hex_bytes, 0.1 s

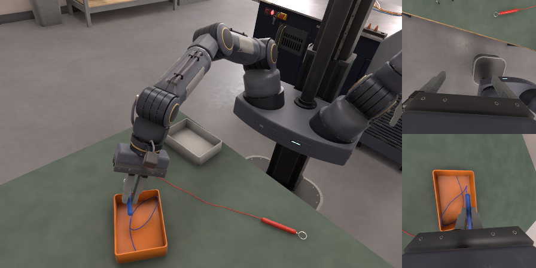R -115 547 417, -25 91 -34, -92 -33 -21, 11. L 523 364 495, 0 100 0, -80 0 60, 110. Camera 630, 5 64 77, 100 -8 0

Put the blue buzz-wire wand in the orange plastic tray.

85A7758308107F07FDFEF8027FB802800800800000
